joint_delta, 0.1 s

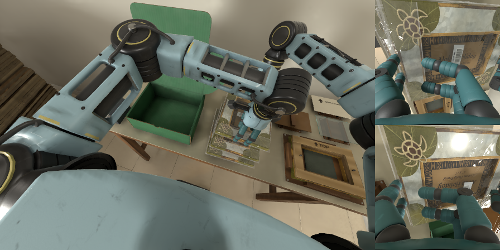R joints 89 22 -85 67 99 -104 -130, 516 -120 149, -27 2 -96, -96 7 27, 32, tips 19 -65 129, 19 -17 103, -19 -17 103, -19 -66 129. L joints 99 -2 -94 94 -97 85 92, 403 -113 149, 27 -2 -96, 96 -8 27, 36, tips 19 -16 115, 19 -68 127, -19 -68 128, -19 -17 103. Torso joints 677. Base. Camera 119 18 541, 47 16 -87, 31 -95 0

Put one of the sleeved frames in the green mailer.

R485527516613524531692485t500508502i500500500m500500500r500508503 L510624496676489476456485t500500500i500510504m500510504r500500500 B500500500
